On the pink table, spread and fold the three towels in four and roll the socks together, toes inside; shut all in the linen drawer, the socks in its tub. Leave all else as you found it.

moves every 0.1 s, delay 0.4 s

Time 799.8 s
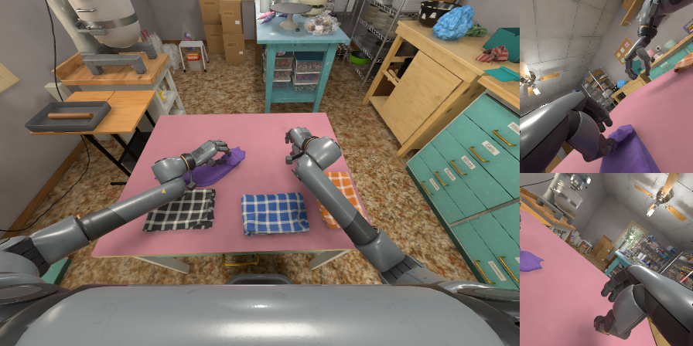C554 R527618371488593536485463592036t517521623i526572625m506573625r485573621e581611258 L462628367546578543444563446022t517473624i525433624m506434624r486433621e382580263 E500554

L508490511492500508500t500502500i500498500m500498500r500498500
L508493511492500509500
L509496510492500509500
L508498511492500509500
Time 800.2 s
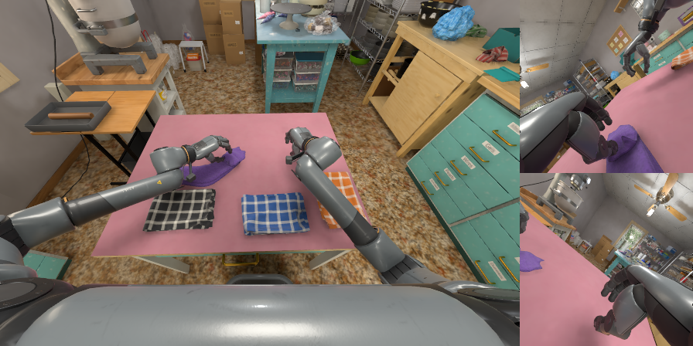C554 R527618371488593536485463592036t517521623i526572625m506573625r485573621e581611258 L463624369536587534437549440029t516476624i526431624m506430624r485430621e380566274 E500554

L509499511492500509500t500501500i500499500m500499500r500499500
L509500511492500509500
L509501510492500509500t500501500i500499500
L510503510492500509500
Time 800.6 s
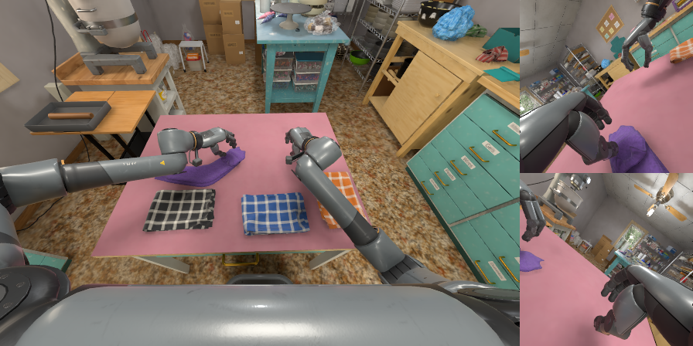C554 R527618371488593536485463592036t517521623i526572625m506573625r485573621e581611258 L467622373524594523432533435032t516477624i526429624m506429624r485428621e385549287 E500554

L511505510492501509500t500501500i500499500m500499500r500499500
L510506508492501508500
L506503510494499507500e561465518
L503501510497499506500e542483510
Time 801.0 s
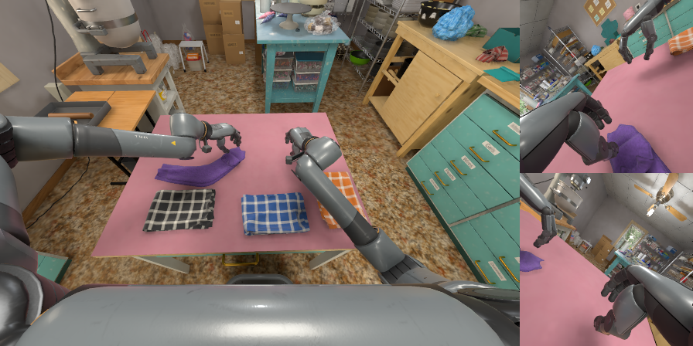C554 R527618371488593536485463592036t517521623i526572625m506573625r485573621e581611258 L471623378512599510428516432034t516478624i526428624m506428624r485428621e400532301 E500554

L501502506498500504500e524495506
L500502502498500502500e511500503
hold
hold
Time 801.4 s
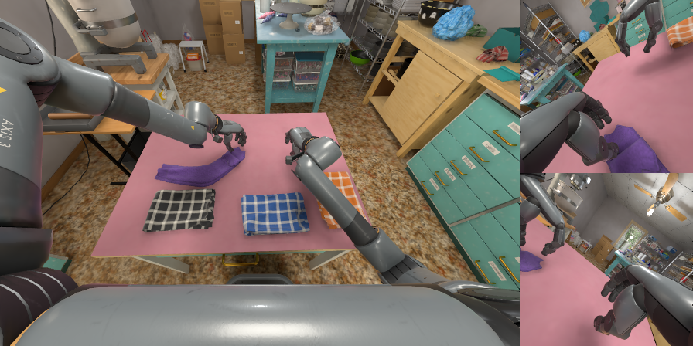C554 R527618371488593536485463592036t517521623i526572625m506573625r485573621e580611258 L474626381501600500427501431035t516479623i526427624m506427624r485427621e423517309 E500554

hold
hold
hold
Le495503500
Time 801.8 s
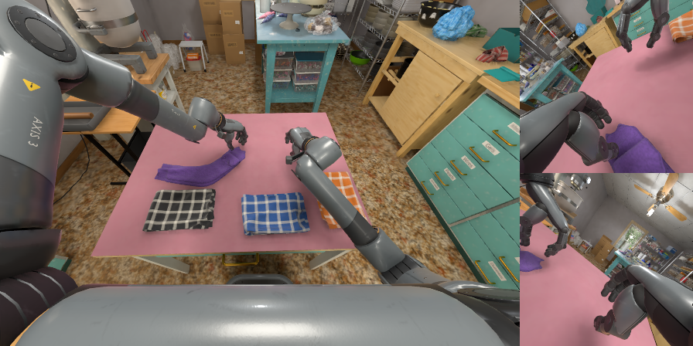C554 R527618371488593536485463592036t517521623i526572625m506573625r485573621e581611258 L474626382498600498427497431035t516479623i526427624m506427624r485427621e427517310 E500554

Le489506499
Le488508499
L500501499e488509499
Le489509499
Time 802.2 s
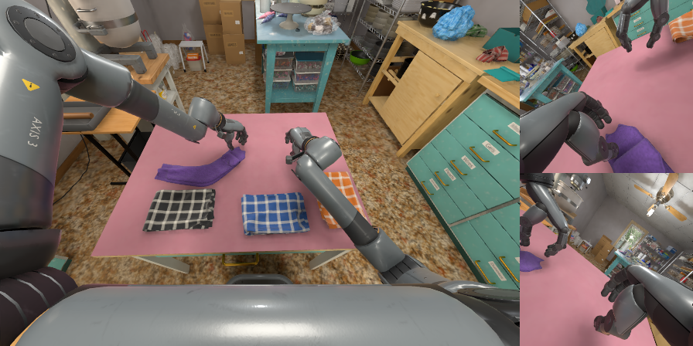C554 R527618371488593536485463592036t517521623i526572625m506573625r485573621e581611258 L474626382498600498427497431035t516479623i526427624m506427624r485427621e426518310 E500554

Le491509500
Le490509499
Le491509499
Le491510499
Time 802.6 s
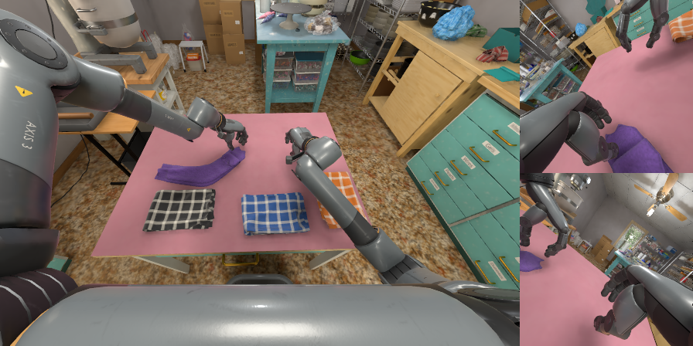C554 R527618371488593536485463592036t517521623i526572625m506573625r485573621e581611258 L475626382498600498427498431035t516479623i526427624m506427624r485427621e421521310 E500554

Le491510499
Le490510498
L500500500e490512498
L500501499e490514498
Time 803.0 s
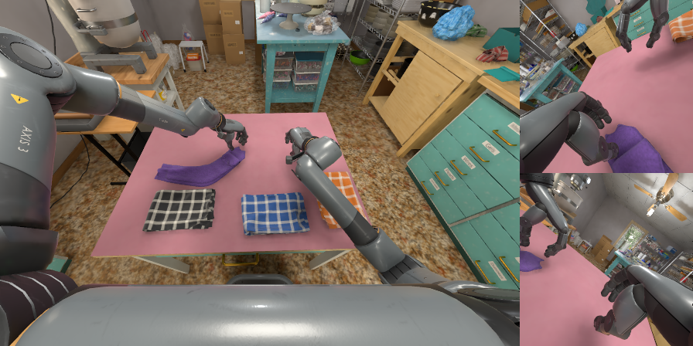C554 R527618371488593536485463592036t517521623i526572625m506573625r485573621e581611258 L474626382498600498427498431035t516479623i526427624m506427624r485427621e417525309 E500554

Le490515498
Le489516497
Le490517497
L500500499e489519496
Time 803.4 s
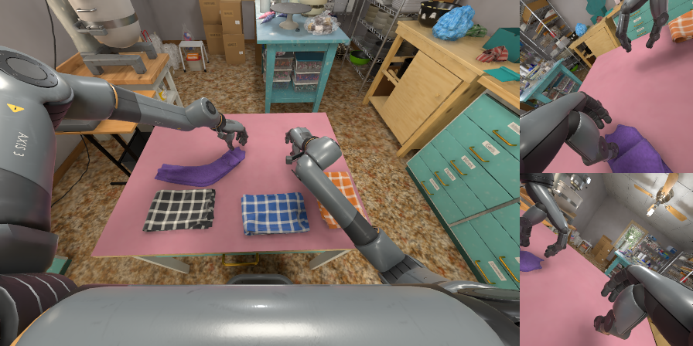C554 R527618371488593536485463592036t517521623i526572625m506573625r485573621e581611258 L474626382499600498427498431035t516479623i526427624m506427624r485427621e413530308 E500554

Le490520496
L500500500e491522496
Le492524495
L500500500
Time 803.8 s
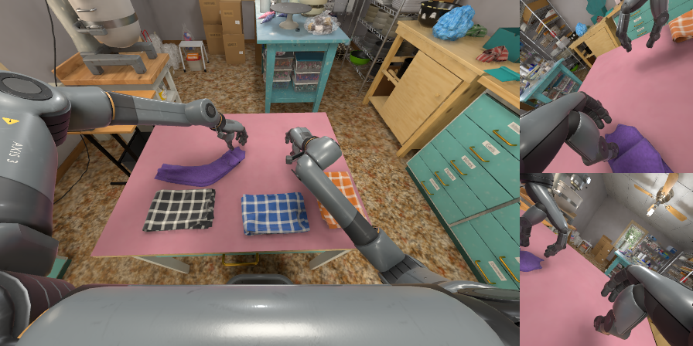C554 R527618371488593536485463592036t517521623i526572625m506573625r485573621e581611258 L475626382499600498427498431035t516479623i526427624m506427624r485427621e408538307 E500554

hold
hold
hold
L500504500
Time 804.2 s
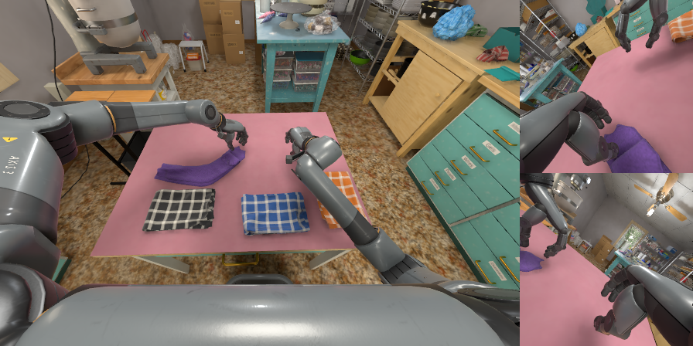C554 R527617371488593536485463592036t517521623i526572625m506573625r485573621e581611258 L474626382499600498427498431035t516479623i526427624m506427624r485427621e405546305 E500554

L500508500i500499500r500501500
L500510499i500501500m500501500
L500510499
L500509500t501496500
L500508500501500500500t501500500
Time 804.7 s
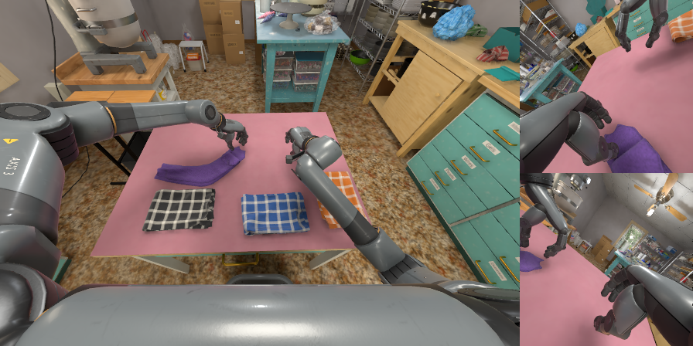C554 R527617371488593536485463592036t517521623i526572625m506573625r485573621e581611259 L474627382499600498427498431035t516479623i526427624m506427624r485427621e405547305 E500554

L500505500
L500502499
hold
hold
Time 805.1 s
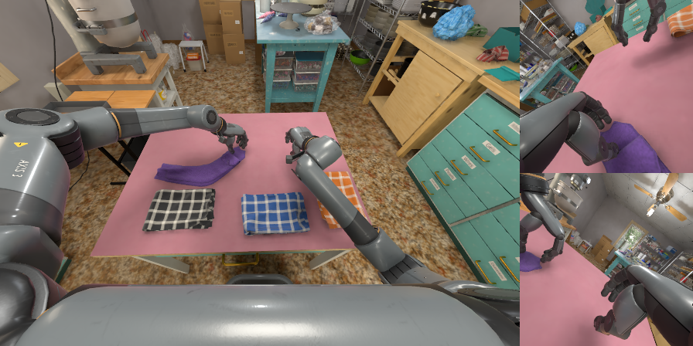C554 R527617371488593536485463592036t517521623i526572625m506573625r485573621e581611258 L474631382499600499427498431033t517477623i526428624m506428624r485428621e406549305 E500554

L500500500
L499503500
L500507500
L500508500
L500507500
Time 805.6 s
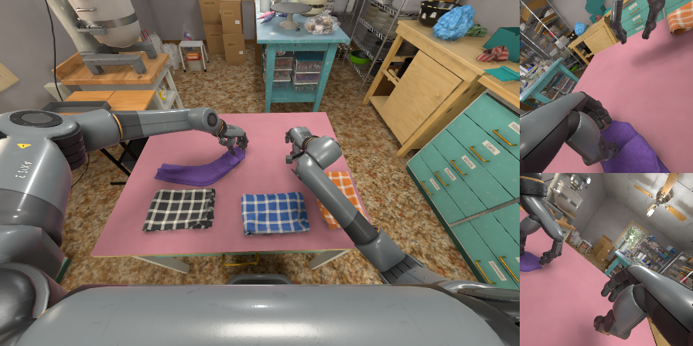C554 R527617371488593536485463592036t517521623i526572625m506573625r485573621e581611258 L474632382499600499427498431034t517479624i526428624m506428624r485428621e406549305 E500554

L500507500
L500507499
Li500498501
L499506499499500500500t500499500
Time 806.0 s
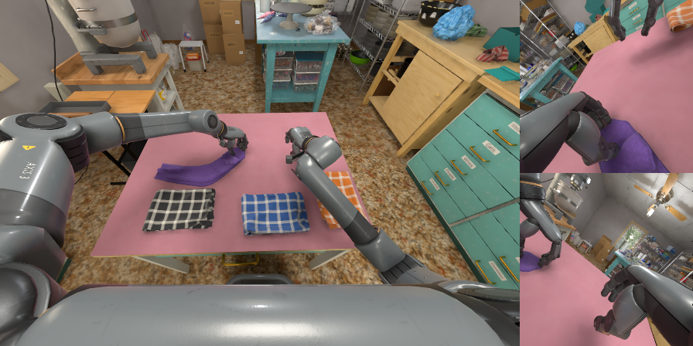C554 R527617371488593536485463592036t517521623i526572625m506573625r485573621e581611258 L474635382499600499427498431034t517479623i526428624m506428624r485428621e406551305 E500554

hold
L499505499i500497501
hold
Lt500499500i500497501
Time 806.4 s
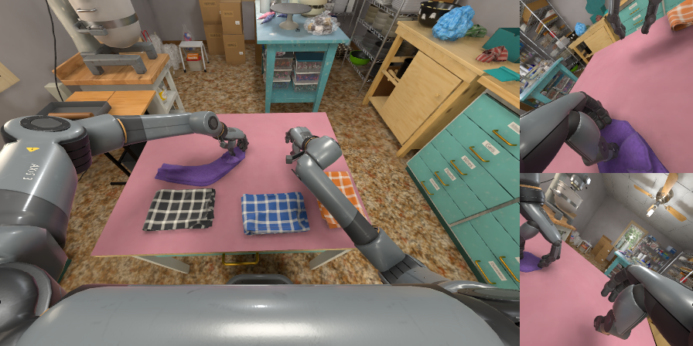C554 R527617371488593536485463592036t517521623i526572625m506573625r485573621e581611259 L475635383499600500427499431034t517479624i526430624m506428624r485428621e406552306 E500554

L499505499
Li500496501
Lt500499500
hold
Lt500497500i500499500m500502500r500502500
L499504499t500494499i500503500r501506500
Lt501486497i499508498m500504499
L498504498t502476493i499514497m500506498r500505500
Lt503472490i499518495m500509498r500503500
L497503498t503478491i499515496m500508498r500503500
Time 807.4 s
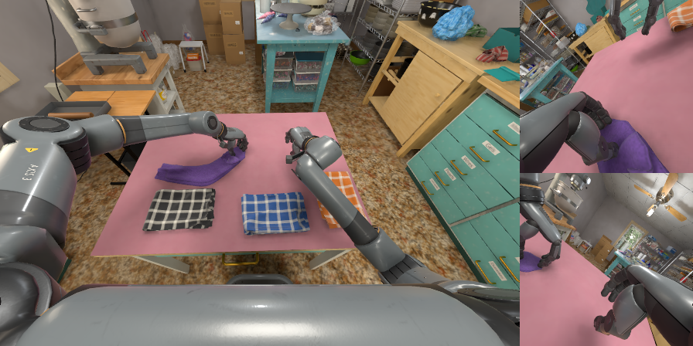C554 R527617371488593536485463592036t517521623i526572625m506573625r485573621e581611259 L474635383500600500427500431032t517478624i526429624m506429624r485429621e406552306 E500554

L498502498t502486494i499511496m500507498r500504500
L498503498t502489495i499512496m500505499r500505500
L498504498t502488495i499513496m500505499r500505500
hold
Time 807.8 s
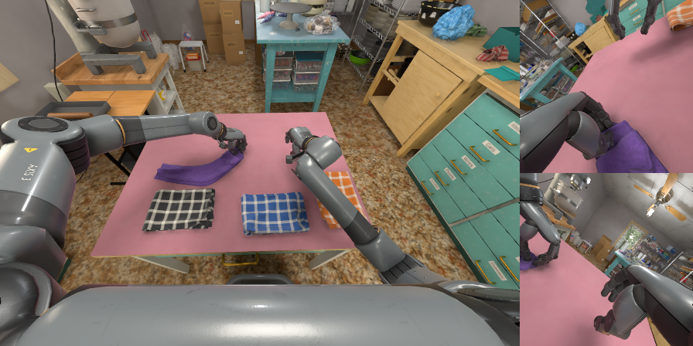C554 R527617371488593536485463592036t517521623i526572625m506573625r485573621e581611259 L474636382499600499427499431000t518455618i525441622m506437622r486435621e405552305 E500554

L498504497t502486494i499515495m500505499r500503500
L497505497m500505499
Lt502484493i499517494m500506498r500502500
L497505497t502483492i498518494m500507498r500502500
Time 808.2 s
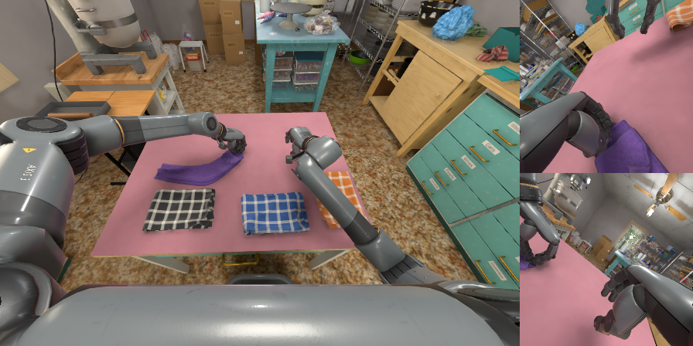C554 R527617371488593536485463592036t517521623i526572625m506573625r485573621e581611259 L473636382500600500427499431000t518454618i525440623m506440622r486441621e405552305 E500554

L497505497t503482491i498519493
L497505497i498520492m500507497r500502500
L496505497t503481490m500507497
Li498521492
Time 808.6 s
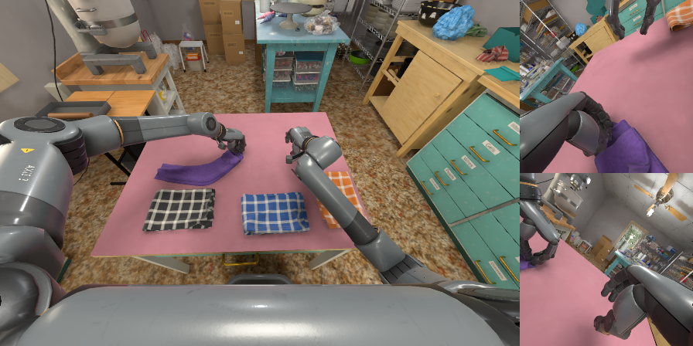C554 R527617371488593536485463592036t517521623i526572625m506573625r485573621e581611259 L473635382500600500427500431000t518454619i525439624m506441623r487443621e404552305 E500554

Lr500501500
L498505498
Lt503480490m500507497r500501500
Li498521491
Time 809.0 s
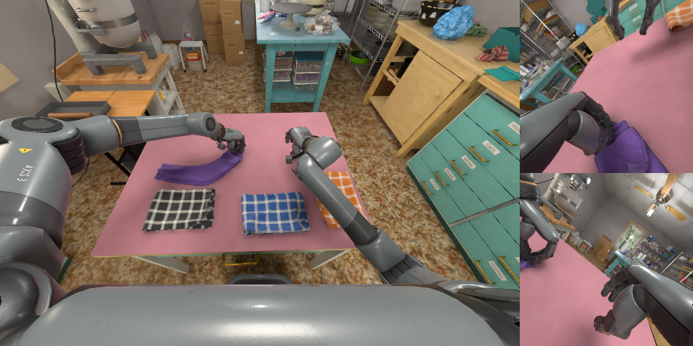C554 R527617371488593536485463592036t517521623i526572625m506573625r485573621e581611259 L473635381500600500427500431000t518453619i525440624m506443623r487445621e404551304 E500554

Lr500501500
L498505498i498522491
Lt503480489m500508497r500501500
hold
Lt503479489
Li498523491r500501500
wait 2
L497503498t503478488i498523490m500508496
L497499497500500500500
L497494497502500498500
L498489498504500497500
L497486497505500496500
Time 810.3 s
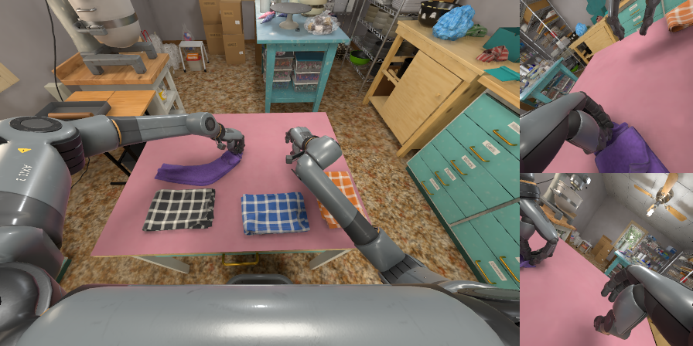C554 R527617371488593536485463592036t517521623i526572625m506573625r485573621e581611259 L473635381500600500427500431000t518453620i525440625m506444624r487448621e404551304 E500554

L497487495505501494500r500501500
L495490494506501493500
L494492495507500492500
L494493494507500492500
